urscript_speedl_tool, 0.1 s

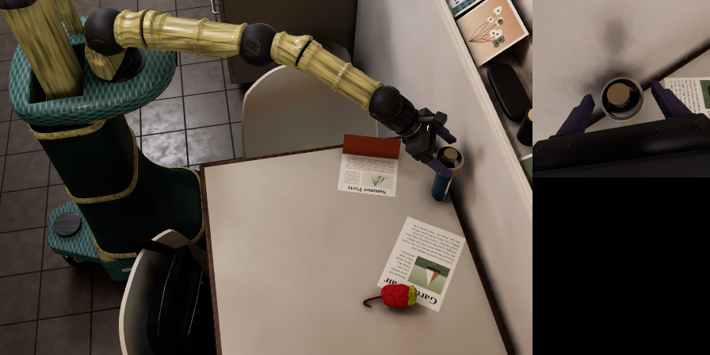R 361 1190 849, 72 68 -18, -25 1 -97, 88. Camera 1355, -5 83 56, 100 6 0

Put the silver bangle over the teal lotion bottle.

speedl(in_tool([0.014, 0.000, -0.137, 0.00, 0.00, 0.00]), a=5)
rq_move(52)
